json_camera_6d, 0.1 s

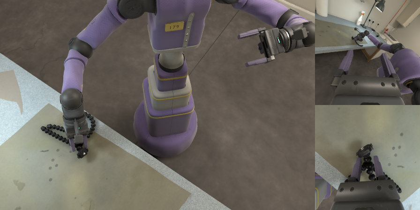R -261 136 925, -1 87 50, -89 22 -41, 29. L 242 -150 754, -97 25 -7, -26 -96 6, 68. Camera 1838, 1 -47 -88
{"right": {"position": [-0.261, 0.136, 0.925], "rotation": [0.461, 0.451, -0.764, -0.887, 0.220, -0.405], "gripper": 0.029}, "left": {"position": [0.242, -0.150, 0.754], "rotation": [0.048, -0.080, -0.996, -0.257, -0.964, 0.065], "gripper": 0.068}}

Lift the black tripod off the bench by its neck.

{"right": {"position": [-0.260, 0.141, 0.928], "rotation": [0.461, 0.450, -0.765, -0.887, 0.219, -0.407], "gripper": 0.029}, "left": {"position": [0.242, -0.150, 0.754], "rotation": [0.049, -0.081, -0.996, -0.257, -0.964, 0.066], "gripper": 0.068}}
